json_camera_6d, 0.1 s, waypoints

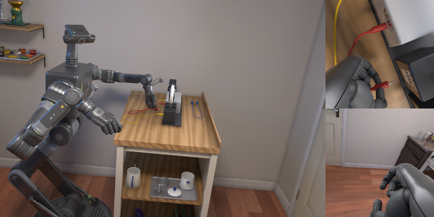R -206 102 1299, 27 79 55, 86 6 -50, 11, tips 18 28 106, 18 66 108, 6 43 75, -10 40 66, -21 39 60. L -45 10 2139, 28 85 -44, 0 -46 -89, 1, tips 17 -35 106, 18 -56 108, 7 -46 62, -10 -43 55, -23 -42 50. Base. Camera 812, 9 -93 -35
{"right": {"position": [-0.206, 0.102, 1.299], "rotation": [0.430, -0.607, 0.669, 0.863, 0.057, -0.503], "gripper": 0.011, "thumb": [0.018, 0.028, 0.106], "index": [0.018, 0.066, 0.108], "middle": [0.006, 0.043, 0.075], "ring": [-0.010, 0.040, 0.066], "little": [-0.021, 0.039, 0.060]}, "left": {"position": [-0.045, 0.010, 2.139], "rotation": [0.960, -0.248, 0.130, 0.002, -0.456, -0.890], "gripper": 0.001, "thumb": [0.017, -0.035, 0.106], "index": [0.018, -0.056, 0.108], "middle": [0.007, -0.046, 0.062], "ring": [-0.010, -0.043, 0.055], "little": [-0.023, -0.042, 0.050]}, "base": [0.000, 0.000, 0.000]}

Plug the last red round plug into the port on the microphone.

{"right": {"position": [-0.206, 0.101, 1.299], "rotation": [0.430, -0.607, 0.669, 0.863, 0.058, -0.502], "gripper": 0.011, "thumb": [0.018, 0.028, 0.106], "index": [0.018, 0.066, 0.108], "middle": [0.005, 0.044, 0.074], "ring": [-0.010, 0.039, 0.066], "little": [-0.021, 0.039, 0.060]}, "left": {"position": [-0.028, 0.010, 2.138], "rotation": [0.942, -0.269, 0.199, 0.060, -0.449, -0.891], "gripper": 0.000, "thumb": [0.019, -0.049, 0.099], "index": [0.022, -0.043, 0.100], "middle": [0.007, -0.046, 0.061], "ring": [-0.011, -0.044, 0.055], "little": [-0.022, -0.042, 0.050]}, "base": [0.000, 0.000, 0.000]}
